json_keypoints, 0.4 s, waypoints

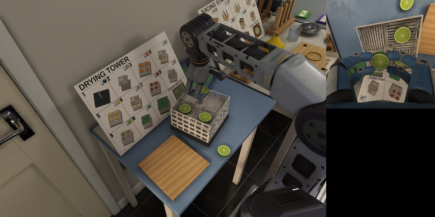R 666 -101 961, 2 -15 -99, -6 99 -15, 29, tips 18 -24 130, 18 21 130, -18 21 130, -18 -23 131. Camera 301 393 1538, 52 -44 -73, -71 -70 -9
{"arm": {"points": [662.6, -83.1, 1079.7, 666.9, -124.9, 964.7, 664.2, -76.8, 957.4], "thumb": [18.3, -23.9, 130.0], "index": [18.4, 20.9, 130.0], "middle": [-18.4, 21.3, 129.9], "ring": [-18.4, -22.6, 130.6]}}

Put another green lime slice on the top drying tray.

{"arm": {"points": [701.2, -94.9, 1040.9, 706.2, -134.3, 926.4, 705.3, -101.2, 919.9], "thumb": [18.3, -22.7, 129.4], "index": [18.4, 17.0, 128.2], "middle": [-18.4, 17.5, 129.1], "ring": [-18.4, -17.8, 128.6]}}
